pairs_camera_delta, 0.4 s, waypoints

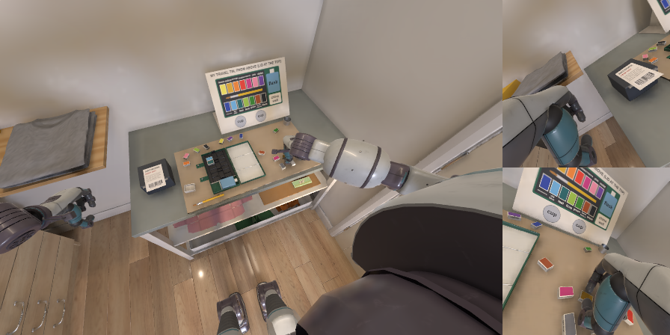R 172 -53 899, 0 54 84, 7 -84 54, 4, tips 24 39 133, 27 73 136, 9 54 92. L -557 158 641, 0 56 83, 38 77 -52, 17, tips 24 -32 133, 26 -84 135, 8 -54 93. Camera 733, 0 -55 -83

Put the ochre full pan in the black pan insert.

R: position x=-2 y=-6 z=-9 grip=-4 thumb thumb_x=+1 thumb_y=+6 thumb_z=-2 index index_x=+1 index_y=-6 index_z=-3 middle middle_x=+0 middle_y=+0 middle_z=-7 | L: position x=+0 y=+0 z=+0 grip=+1 thumb thumb_x=+0 thumb_y=+0 thumb_z=+0 index index_x=+0 index_y=+0 index_z=+0 middle middle_x=+0 middle_y=+0 middle_z=+0
